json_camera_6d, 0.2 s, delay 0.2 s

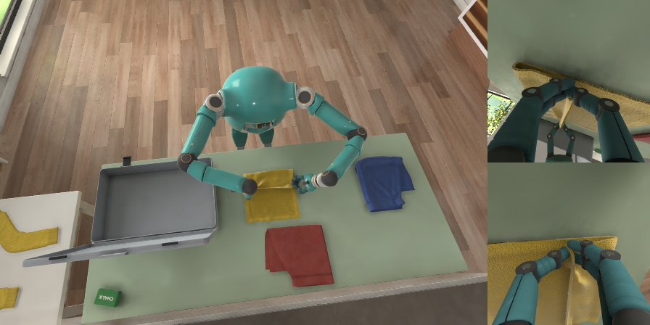R 16 148 1296, -4 18 98, -16 -97 17, 0, tips 0 -5 142, 12 5 143, -12 8 145. L 277 123 1311, -49 21 85, 16 98 -15, 0, tips 0 3 142, 12 1 142, -12 -9 146. Base. Camera 1269, 0 -42 -91
{"right": {"position": [0.016, 0.148, 1.296], "rotation": [-0.987, 0.147, -0.063, -0.156, -0.973, 0.171], "gripper": 0.000, "thumb": [0.000, -0.005, 0.142], "index": [0.012, 0.005, 0.143], "middle": [-0.012, 0.008, 0.145]}, "left": {"position": [0.277, 0.123, 1.311], "rotation": [0.860, -0.060, 0.507, 0.158, 0.976, -0.153], "gripper": 0.000, "thumb": [0.000, 0.003, 0.142], "index": [0.012, 0.001, 0.142], "middle": [-0.012, -0.009, 0.146]}, "base": [0.000, 0.000, 0.000]}

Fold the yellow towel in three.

{"right": {"position": [0.017, 0.149, 1.295], "rotation": [-0.987, 0.146, -0.066, -0.155, -0.971, 0.180], "gripper": 0.000, "thumb": [0.000, 0.009, 0.135], "index": [0.012, -0.005, 0.139], "middle": [-0.012, -0.006, 0.139]}, "left": {"position": [0.277, 0.124, 1.310], "rotation": [0.863, -0.059, 0.502, 0.160, 0.974, -0.161], "gripper": 0.000, "thumb": [0.000, -0.003, 0.139], "index": [0.012, 0.000, 0.142], "middle": [-0.012, 0.002, 0.142]}, "base": [0.000, 0.000, 0.000]}
